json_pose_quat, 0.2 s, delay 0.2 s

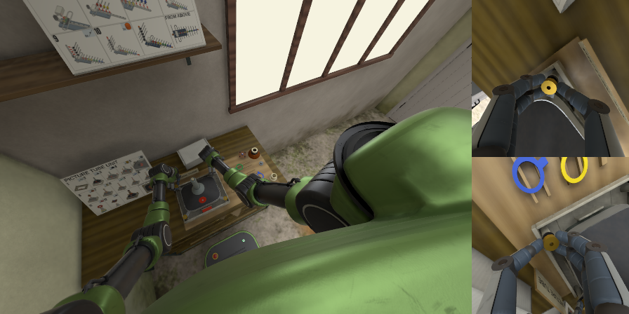R 584 -97 883, -21 8 -97, -91 34 23, 16, tips 0 -18 146, 12 16 147, -12 14 147. L 584 150 882, -17 15 -97, 73 -65 -23, 15, tips 0 17 145, 12 -16 146, -12 -14 146. Base. Camera 98 -30 1820, 47 -23 -85, -43 -90 0
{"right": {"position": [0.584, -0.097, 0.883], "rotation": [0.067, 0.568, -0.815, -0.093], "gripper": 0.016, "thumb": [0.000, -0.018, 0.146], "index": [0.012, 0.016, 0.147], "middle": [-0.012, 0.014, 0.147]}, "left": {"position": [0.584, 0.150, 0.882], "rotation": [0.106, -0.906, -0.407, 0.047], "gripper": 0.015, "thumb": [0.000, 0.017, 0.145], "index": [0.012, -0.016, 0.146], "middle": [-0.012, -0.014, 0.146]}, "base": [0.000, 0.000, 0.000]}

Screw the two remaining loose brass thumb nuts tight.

{"right": {"position": [0.581, -0.098, 0.883], "rotation": [0.015, 0.135, -0.985, -0.110], "gripper": 0.001, "thumb": [0.000, -0.009, 0.143], "index": [0.012, 0.009, 0.145], "middle": [-0.012, 0.008, 0.145]}, "left": {"position": [0.582, 0.149, 0.882], "rotation": [0.115, -0.992, 0.051, -0.003], "gripper": 0.001, "thumb": [0.000, 0.011, 0.143], "index": [0.012, -0.011, 0.145], "middle": [-0.012, -0.010, 0.145]}}
